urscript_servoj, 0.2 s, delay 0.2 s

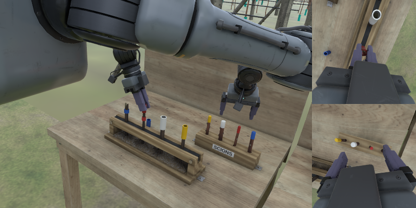R joints 72 39 -83 74 -55 -14 92, 655 -238 197, 38 18 -91, 42 -91 0, 94. L joints 64 34 -81 98 -63 -12 64, 472 45 188, 7 -42 -91, -99 -17 0, 15. Torso joints 569. Base. Camera -220 -513 627, 73 53 -43, 61 -79 6
servoj([1.2483, 0.6885, -1.4541, 1.2888, -0.9673, -0.2477, 1.6052]) # right
rq_move(0) # right
servoj([1.1198, 0.5952, -1.4065, 1.7158, -1.1031, -0.2171, 1.1215]) # left
rq_move(215) # left
set_torso([0.569])
set_base([0.000, 0.000, 0.0000])

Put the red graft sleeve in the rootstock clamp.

servoj([1.1023, 0.5934, -1.4148, 1.6990, -1.0834, -0.2245, 1.0984]) # left
rq_move(229) # left
set_base([0.000, 0.000, 0.0001])
